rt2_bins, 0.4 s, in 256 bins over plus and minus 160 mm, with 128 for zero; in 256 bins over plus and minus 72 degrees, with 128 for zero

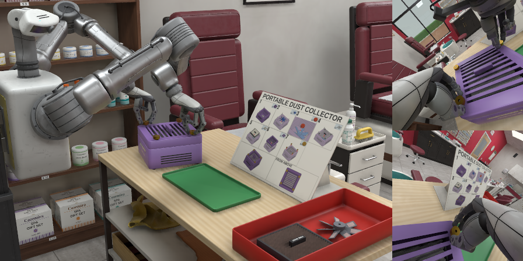R 616 -29 136, 0 0 -100, 57 -82 0, 18, tips 16 33 134, 25 68 135, 6 67 134, -11 44 69. L 527 183 136, -1 -1 -100, -100 3 1, 21, tips 15 -31 135, 25 -69 135, 6 -69 136, -11 -46 60. Base. Camera -276 -1427 669, 52 80 -31, 84 -55 -1

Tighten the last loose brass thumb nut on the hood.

0 128 128 128 129 128 43 247 127 129 127 128 128 128 128 127 128 128 128 125 129 128 128 128 129 214 179 127 133 128 128 124 128 128 123 128 128 129 132 128 128 128
